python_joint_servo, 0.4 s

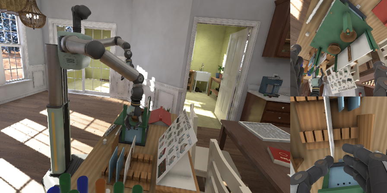R joints 91 51 -124 73 -60 12 -56, 540 -451 243, -6 1 -100, -98 17 6, 16, tips 0 -18 145, 23 16 146, 0 16 147, -23 16 147. L joints 112 45 -112 122 -50 7 10, 496 82 467, 16 -42 -89, 93 36 -1, 126, tips 0 76 145, 23 -74 147, 0 -74 147, -23 -74 147. Torso joints 918. Base. Camera 527 -1390 709, 8 96 -27, 99 -6 9
right.servo_j([1.581, 0.883, -2.171, 1.272, -1.053, 0.206, -0.973])
right.gripper.move(0.016)
right.move_thumb(0.000, -0.018, 0.145)
right.move_index(0.023, 0.016, 0.146)
right.move_middle(0.000, 0.016, 0.147)
right.move_ring(-0.023, 0.016, 0.147)
left.servo_j([1.955, 0.793, -1.950, 2.123, -0.880, 0.115, 0.168])
left.gripper.move(0.126)
left.move_thumb(0.000, 0.076, 0.145)
left.move_index(0.023, -0.074, 0.147)
left.move_middle(0.000, -0.074, 0.147)
left.move_ring(-0.023, -0.074, 0.147)
torso.move(0.918)
base.move(0.000, 0.000, 0.000)

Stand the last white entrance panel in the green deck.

right.servo_j([1.443, 0.799, -2.169, 0.986, -0.994, 0.308, -1.121])
right.move_index(0.023, 0.015, 0.146)
right.move_ring(-0.023, 0.015, 0.147)
left.servo_j([1.953, 0.794, -1.952, 2.124, -0.879, 0.113, 0.167])
left.move_thumb(0.000, 0.075, 0.145)
left.move_middle(0.000, -0.073, 0.147)
left.move_ring(-0.023, -0.073, 0.147)
torso.move(0.919)
